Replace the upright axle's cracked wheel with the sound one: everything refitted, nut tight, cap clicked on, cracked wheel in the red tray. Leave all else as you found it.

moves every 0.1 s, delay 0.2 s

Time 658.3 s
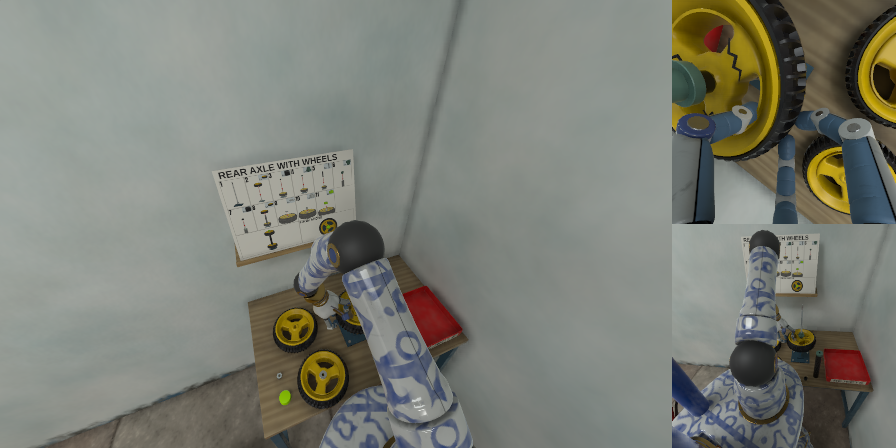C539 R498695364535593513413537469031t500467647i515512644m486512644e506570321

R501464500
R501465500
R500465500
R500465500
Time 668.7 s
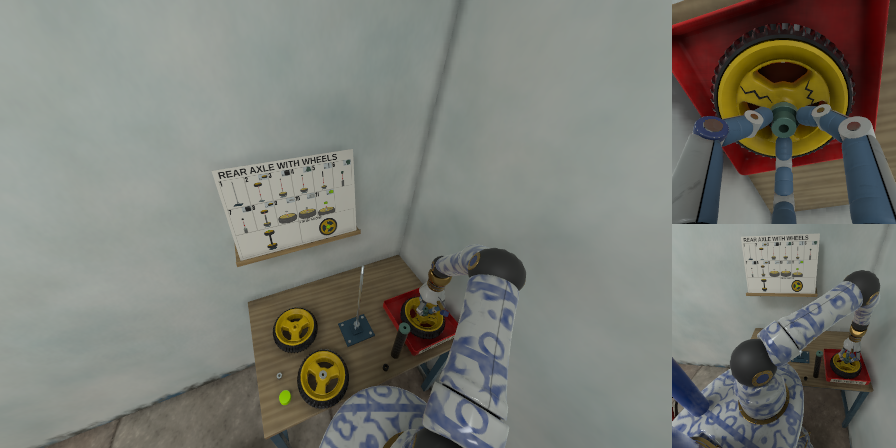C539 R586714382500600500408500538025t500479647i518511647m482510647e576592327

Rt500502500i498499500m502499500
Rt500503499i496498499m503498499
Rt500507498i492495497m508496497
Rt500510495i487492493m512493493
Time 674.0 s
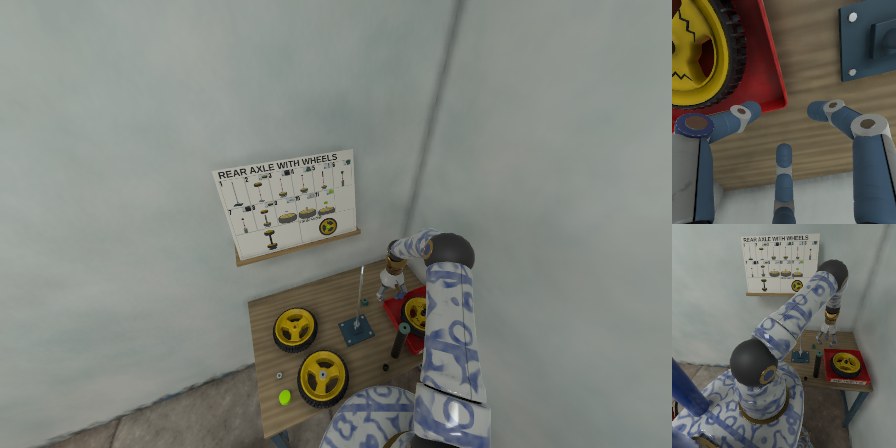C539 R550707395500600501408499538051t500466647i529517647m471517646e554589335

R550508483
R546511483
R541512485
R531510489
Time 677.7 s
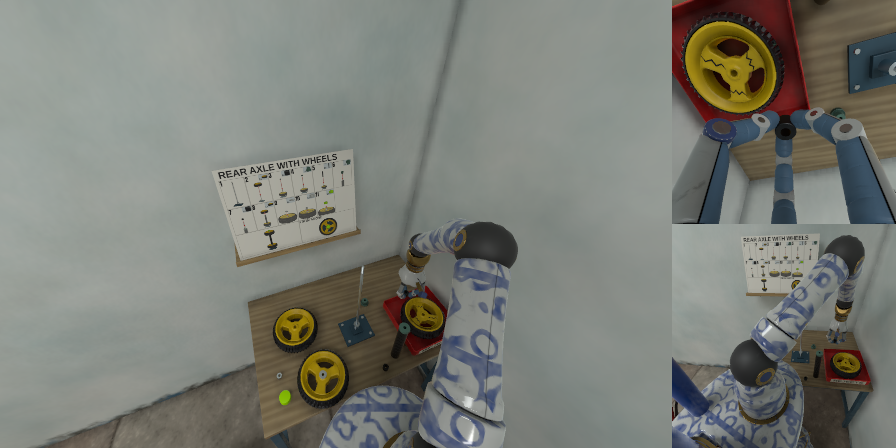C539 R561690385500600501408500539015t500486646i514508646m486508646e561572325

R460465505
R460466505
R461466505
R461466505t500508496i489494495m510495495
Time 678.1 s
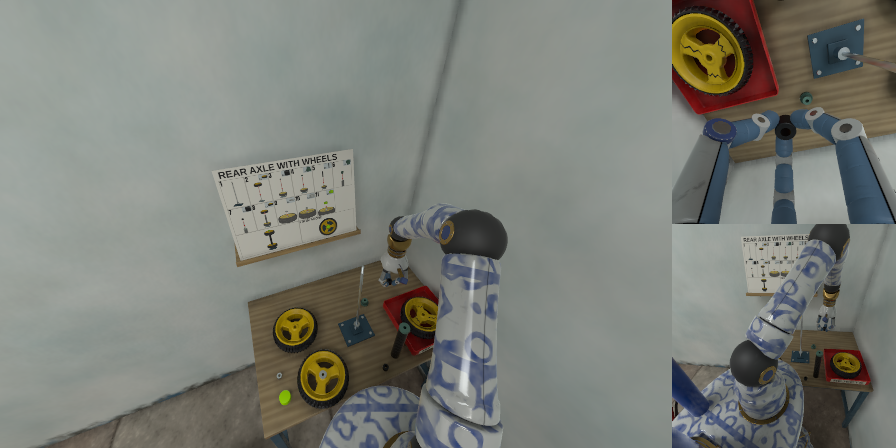C539 R544674387500600501408500539015t500486646i514508646m486508646e551564321

R459467505
R456471504
R454478501
R452491497500500499500
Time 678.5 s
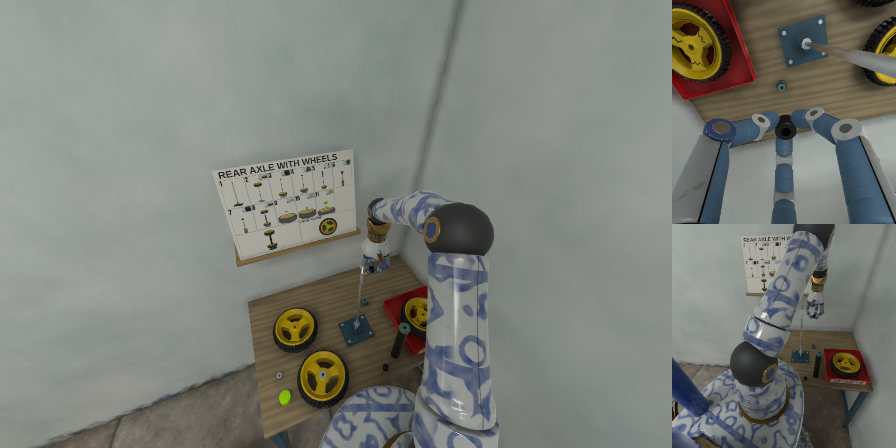C539 R529662389500600500408500539015t500486646i514508646m486508646e542559319

R452505493
R456521490
R462532488
R465537487t500507497i490494495m509495496
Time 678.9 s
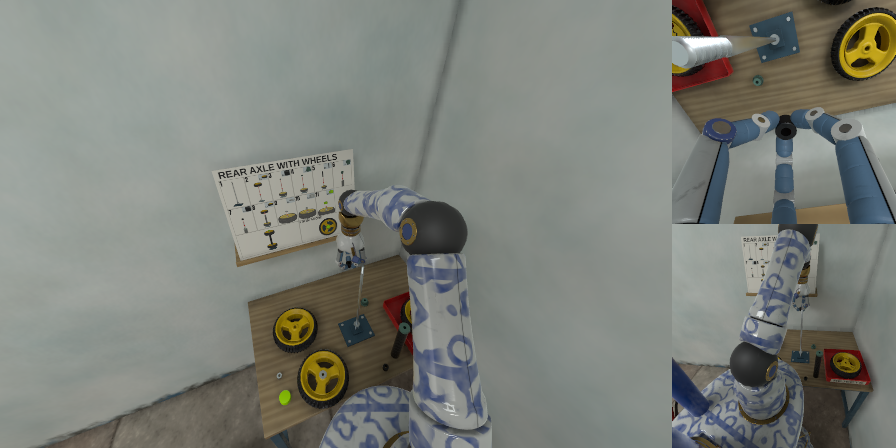C539 R508655388501600500408501539015t500486646i514508646m486508646e532559319

R466538486
R466538486
R466537487m508495496
R466538486t500506497i491495495
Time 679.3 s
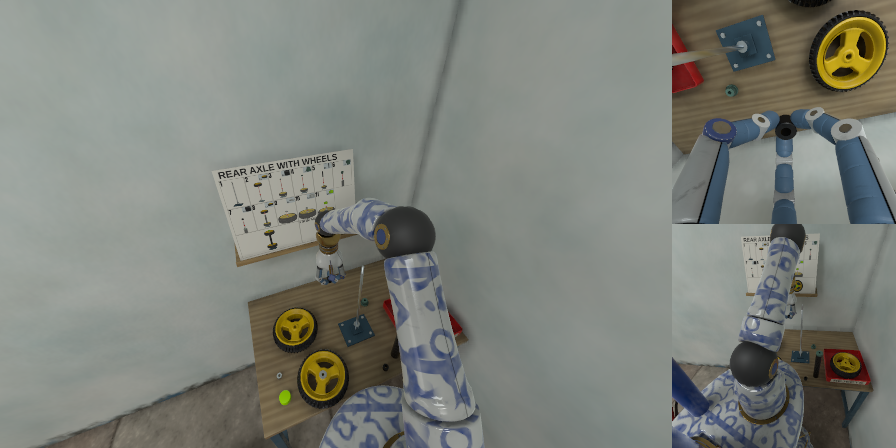C539 R490671382501600500408501539015t500486646i514508646m486508646e523565323

R466538486m507496496
R466538487i492495496
R466538487m508496496
R466538486t500508497i490494495m510495495
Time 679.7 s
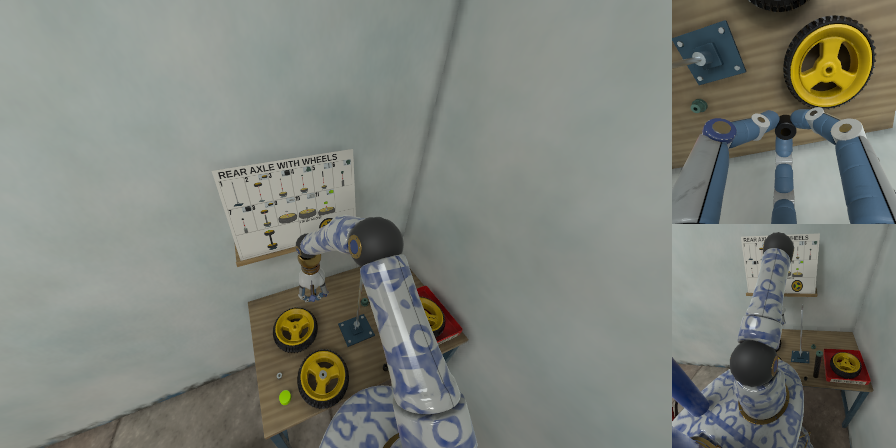C539 R475687376501600500408501539015t500486646i514508646m486508646e513574327

R468538487t500509496i489494494m511494495
R476538490i488493494
R485536494t500508496i489494494m510494495
R493529497t500507497i490494495m509495496
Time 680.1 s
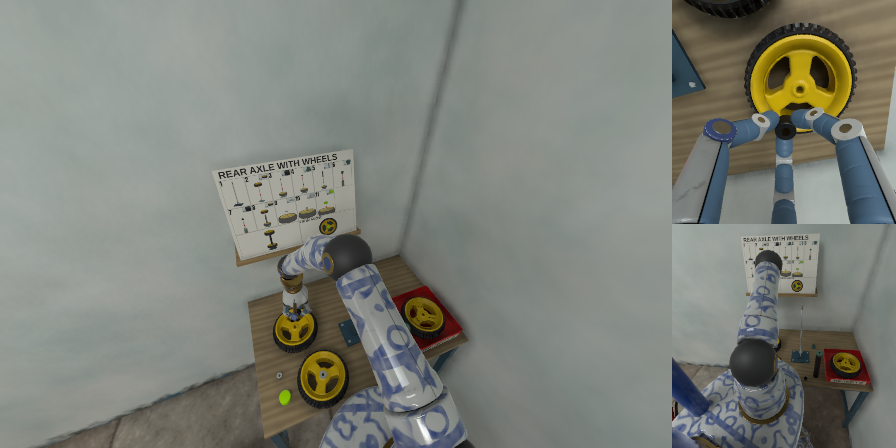C539 R460704371501600500408501539015t500486646i514508646m486508646e501586329

R498520499t500506497i491495495m508496496
R500510500i492495496m507496496
Rt500505498m507496497
Ri493496497
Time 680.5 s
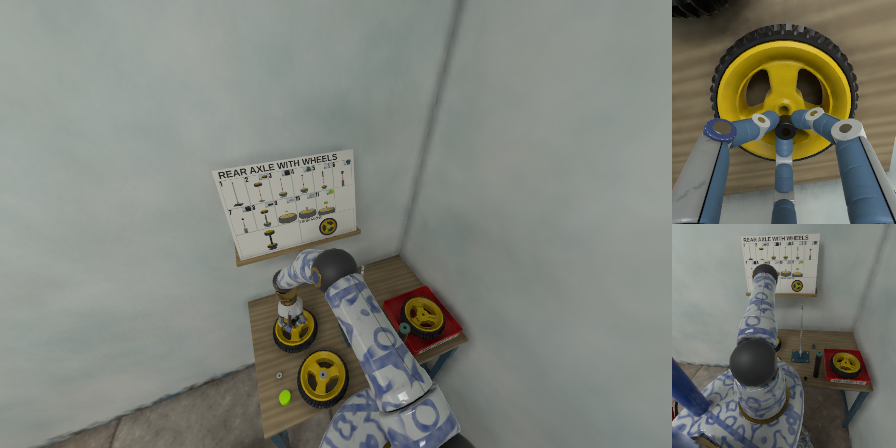C539 R456716369501600500408501539015t500486646i514508646m486508646e496596330

Rt500506497i492495496m508496496
R500500499t500506497i492496496m507496496
R501504498t500505498i493496497m506497497
R503508498500499500500
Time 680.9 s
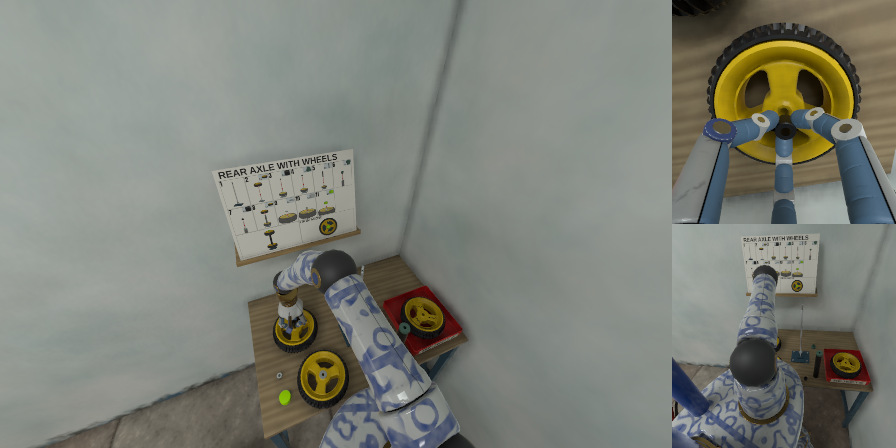C539 R456718369500600500408500539015t500486646i514508646m486508646e496597330

R502509499t500506497i491495495m508496496
R501506499
R500503499i492495496m507496497
Ri492495496m508496496
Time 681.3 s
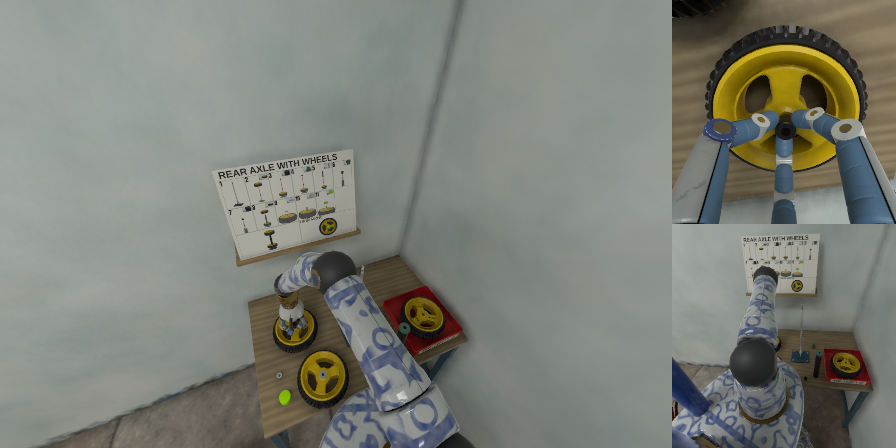C539 R456721369500600500408500538015t500486646i514508646m486508646e495598330

Rt500508496i489494494m510495495
Rm511494494
Rt500506497i491495496m508496496
R500499500t500502499i497498499m503498499
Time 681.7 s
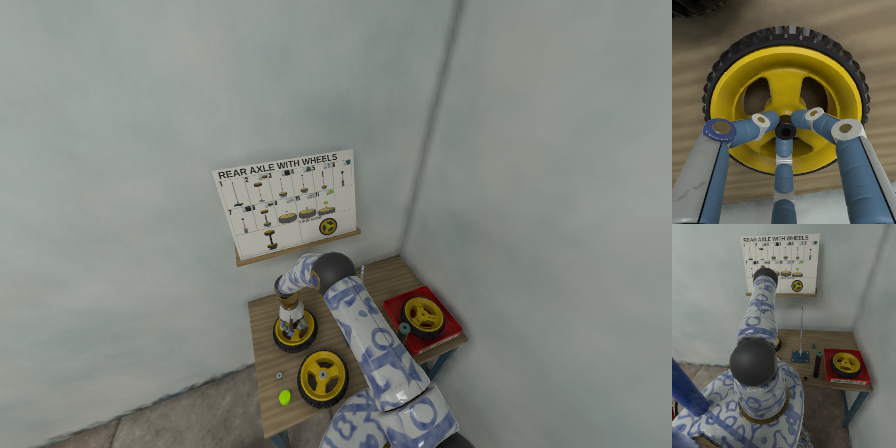C539 R456722368500600500408500538015t500486646i514508646m486508646e495599330

R500498500t500499500i501500500m499500500
Rt500498500i501501500m499501500
Rt500498500i502501500m498501500
Rt500498500i502501500m498501500
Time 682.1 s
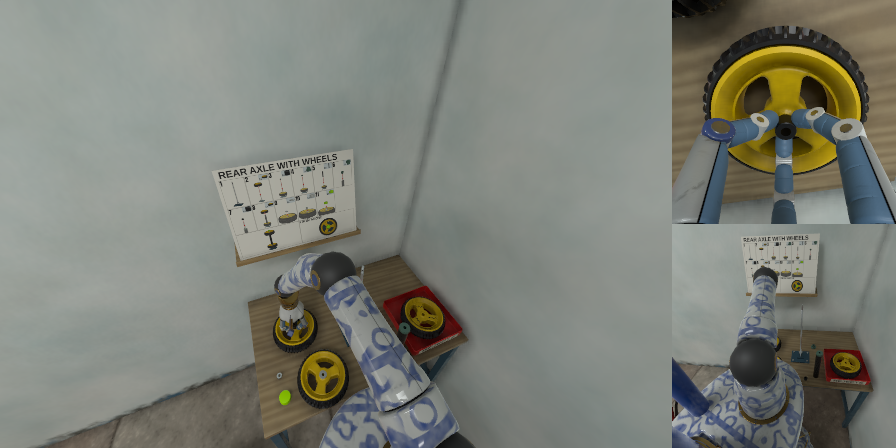C539 R456721368500600500408500538017t500485646i515509647m485509646e495599330

R500499500t500494500i505503500m495503500
R500495500t500488500i509505500m490506500
R501491500t500484500i513508500m486508500
R501483500t500487500i511506500m490506500
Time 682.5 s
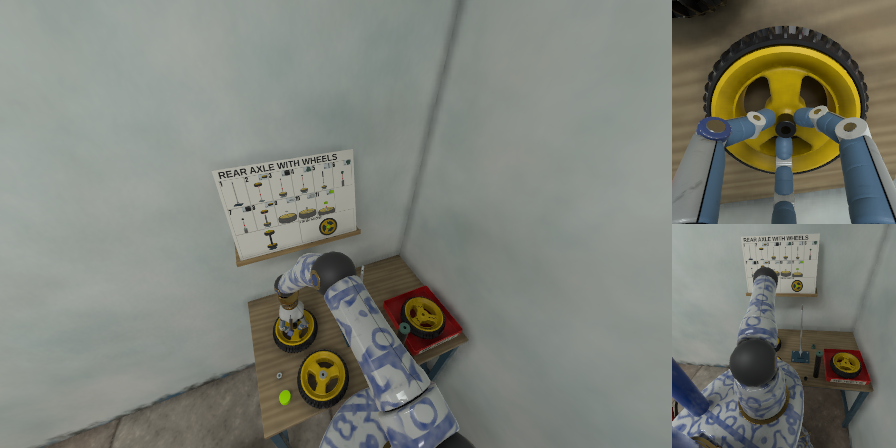C539 R456721368500600500408500538025t500480646i518511647m481511646e495599330

R501475501
R507466504
R515460508
R524459513
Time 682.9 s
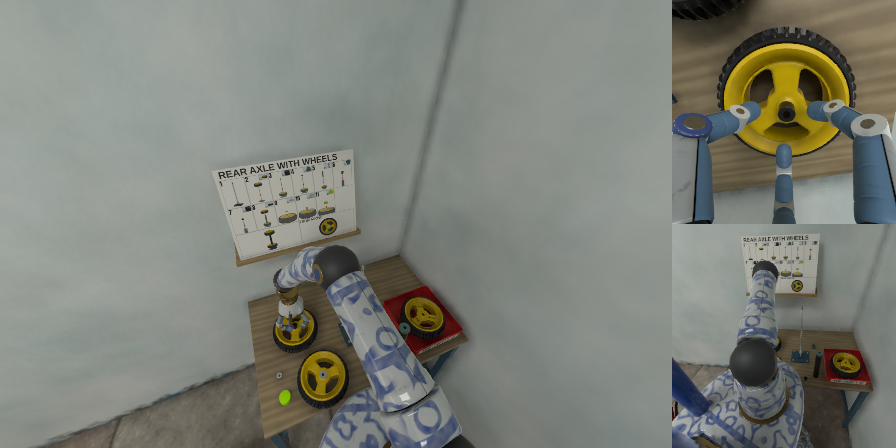C539 R457712369500600500408500538053t500465646i530517647m470517646e497593329

R529460517
R531461519
R532462518
R532462518e529481498
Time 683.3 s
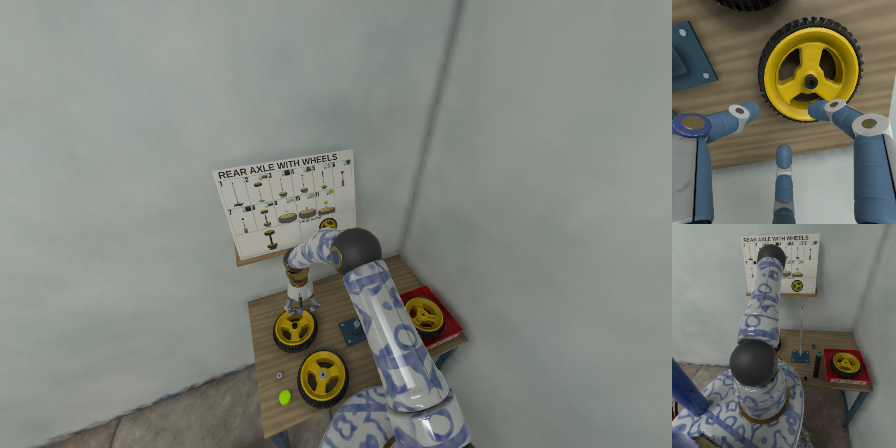C539 R468695375500600501408500538054t500465646i530518647m470518646e506580328

R532462518
R532463518
R531462518
R532462518
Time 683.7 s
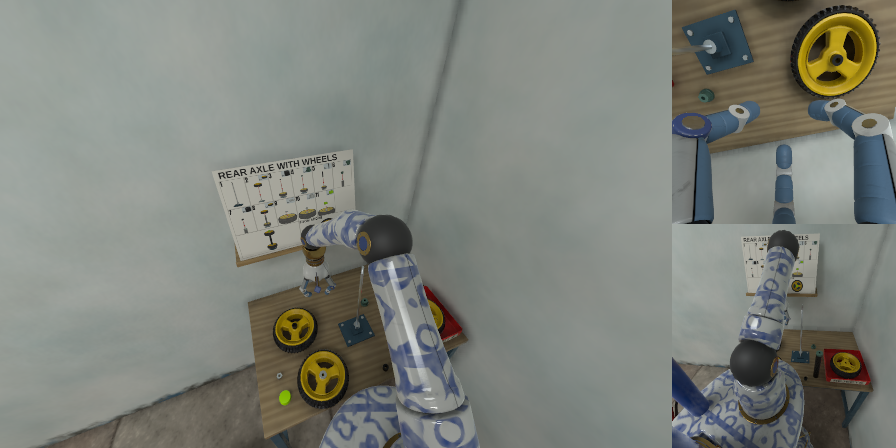C539 R482678383500600501408500538054t500465646i530518647m470518646e518571327

R533464519
R537469519
R540474520500500500500
R544484520
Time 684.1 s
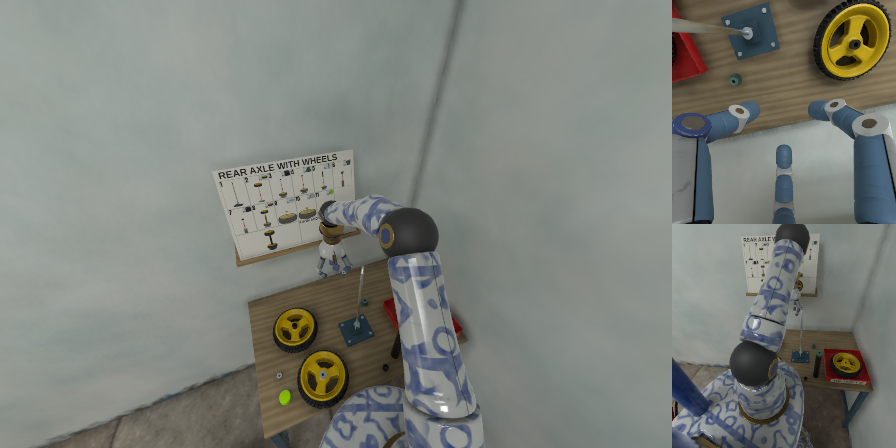C539 R494664390500600500408500538054t500465646i530518647m470518646e527566324

R545495519
R540512516
R532526513
R521540507
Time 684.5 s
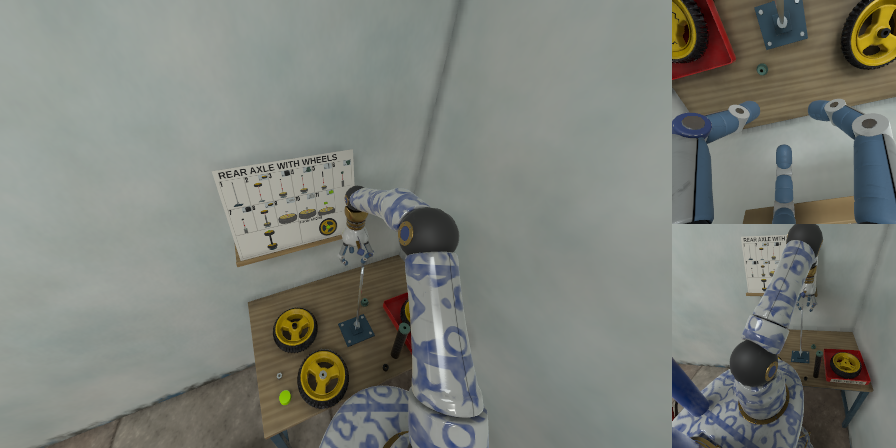C539 R515657399500600500408500538054t500465646i530518647m470518646e535566325

R512548503
R508552501
R507552500
R506552500
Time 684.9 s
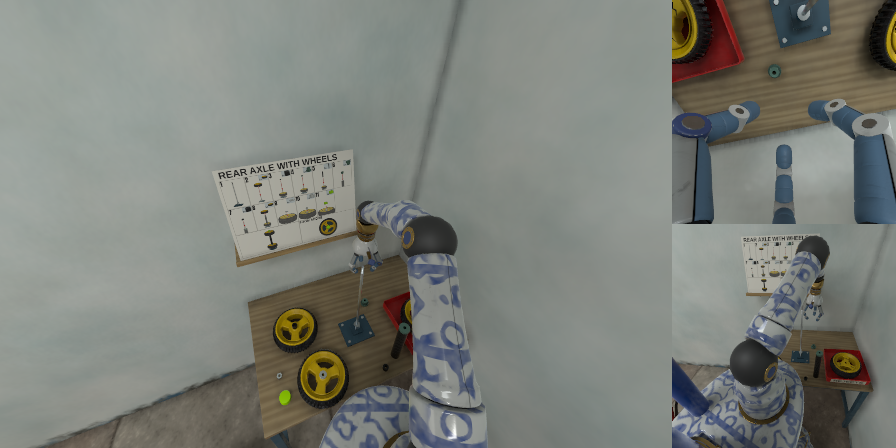C539 R523675402500600500408500538054t500465646i530518647m470518646e540575331

R506552501
R506552501
R506551500
R506548500
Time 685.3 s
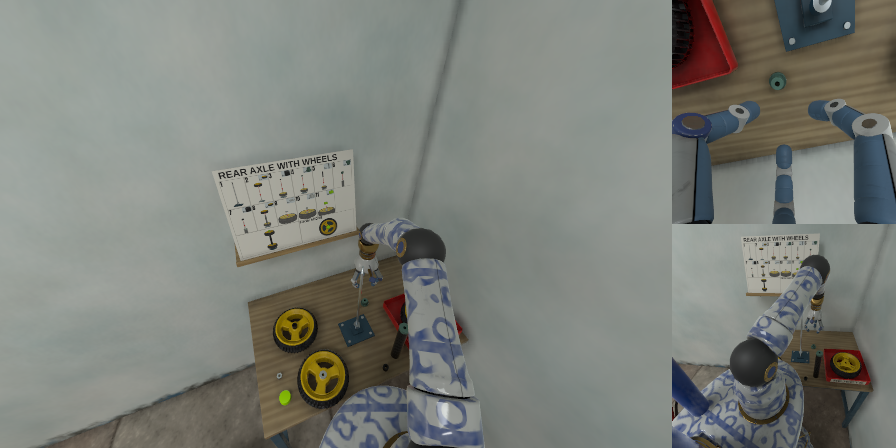C539 R526698402500600500408500538054t500465646i530518647m470518646e540588337

R505542501
R504532500
R503521500
R501510500
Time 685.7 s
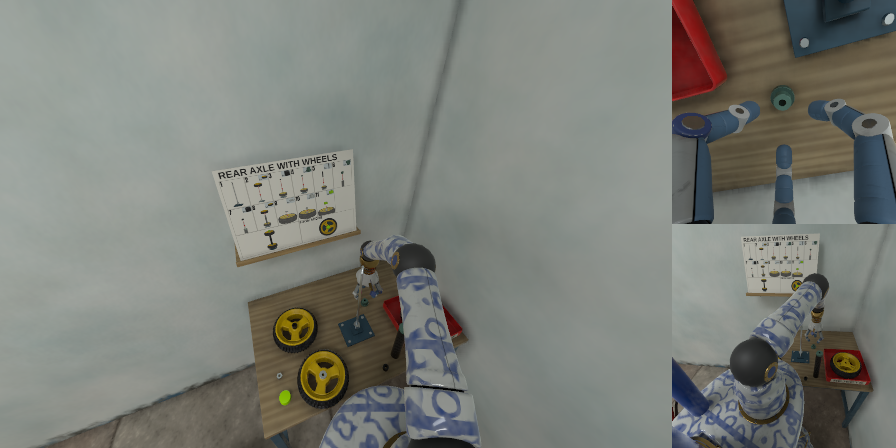C539 R528718402500600500408500538054t500465646i530518647m470518646e540602341

R500503500
hold
hold
hold
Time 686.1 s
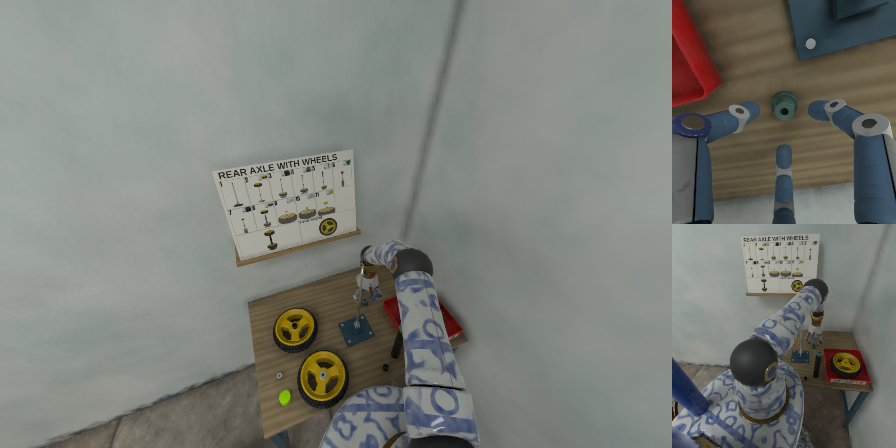C539 R529722403500600500408500538054t500465646i530518647m470518646e540607342

R500508499t500502501i497499500m501499501
R500517499500500501500t500507501i493496500m506496501
R499520500t500511500i490494500m510494500
R500517499t500513500i490494500m511494500
R500509499i492495500m508495500
